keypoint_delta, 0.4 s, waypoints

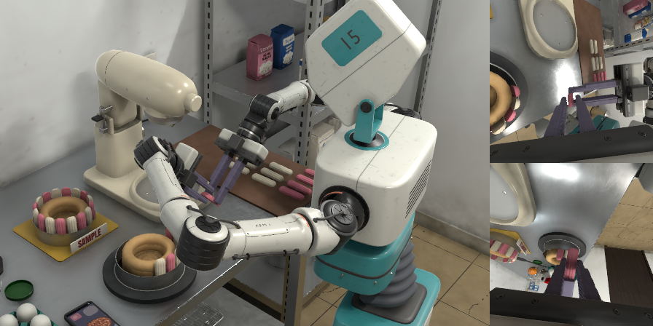R -43 1053 1497, -47 67 -57, 77 0 -63, 24. L -63 1028 1473, 42 74 52, 47 -67 58, 20. Camera 1204, 2 54 84, 100 -3 0

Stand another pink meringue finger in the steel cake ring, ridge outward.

R500498499503500497496500503 L500500500496505495504495505
